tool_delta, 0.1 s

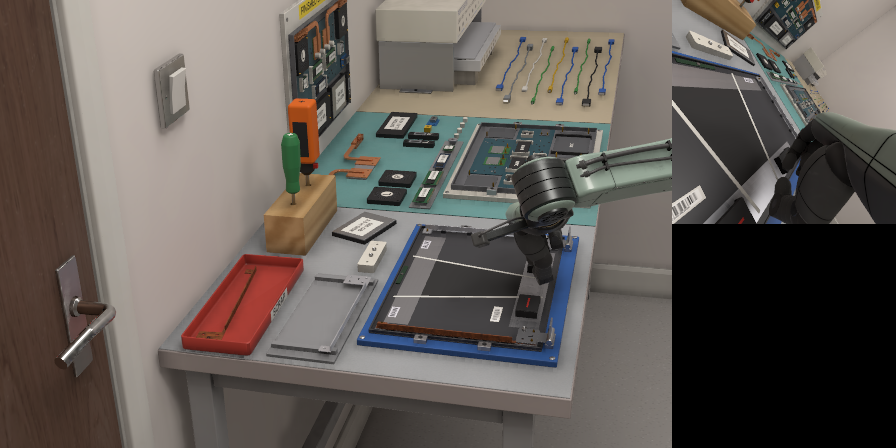R 277 729 1389, 26 95 18, -7 -17 98, 3, tips 22 40 129, 24 73 130, 8 52 90, -13 49 79. Base. Camera 753, -2 42 91, 100 5 0

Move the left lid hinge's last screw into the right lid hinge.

R515454487498496489501t500500500i500500500m500500500r500500500 B500500500
